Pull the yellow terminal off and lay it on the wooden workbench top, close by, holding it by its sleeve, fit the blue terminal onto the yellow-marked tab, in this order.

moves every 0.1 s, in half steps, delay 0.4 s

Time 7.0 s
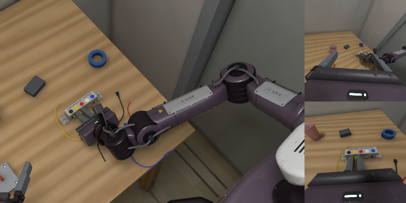C564 R472773365444554563574500567008e583724371 L441710304509537593597477500110e488714196

R514500469
R510500476496498499500
R503500497
hold
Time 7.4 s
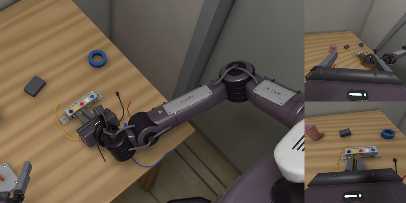C564 R473773364444553563574499567008e583724371 L441710305509537592597476500110e488715196

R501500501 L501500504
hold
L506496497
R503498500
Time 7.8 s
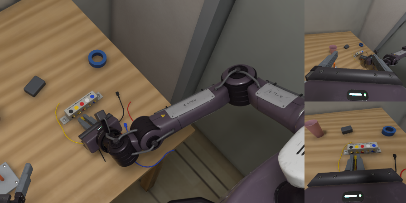C564 R474773360443555561573500568008e583726370 L441710304509537593597477500110e488714195

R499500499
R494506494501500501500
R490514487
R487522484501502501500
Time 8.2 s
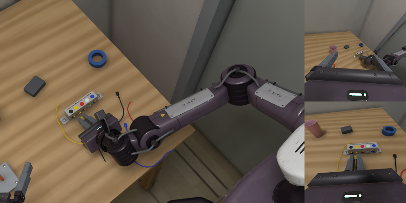C564 R475773360444555561573500568008e583726370 L441710304509537593597477500110e488714196

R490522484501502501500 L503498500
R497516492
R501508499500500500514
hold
